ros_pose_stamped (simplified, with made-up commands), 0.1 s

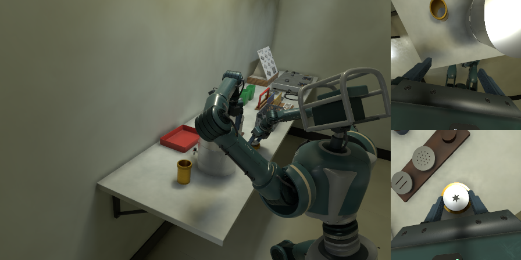R 576 -264 833, 44 -2 -90, -6 -100 0, 57. L 380 171 1094, 0 0 -100, 0 -100 0, 110. Base. Camera -334 888 1574, 71 -56 -44, -59 -80 6
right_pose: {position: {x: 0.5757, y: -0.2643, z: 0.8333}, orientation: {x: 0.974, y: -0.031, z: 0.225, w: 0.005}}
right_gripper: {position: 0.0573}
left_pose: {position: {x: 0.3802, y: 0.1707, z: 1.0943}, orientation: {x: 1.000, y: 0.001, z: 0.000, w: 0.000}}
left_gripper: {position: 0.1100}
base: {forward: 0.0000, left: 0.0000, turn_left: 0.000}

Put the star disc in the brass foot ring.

right_pose: {position: {x: 0.5759, y: -0.2643, z: 0.8335}, orientation: {x: 0.974, y: -0.030, z: 0.225, w: 0.005}}
right_gripper: {position: 0.0453}
left_pose: {position: {x: 0.3802, y: 0.1707, z: 1.0942}, orientation: {x: 1.000, y: 0.001, z: 0.000, w: 0.000}}
base: {forward: -0.0001, left: 0.0001, turn_left: 0.000}
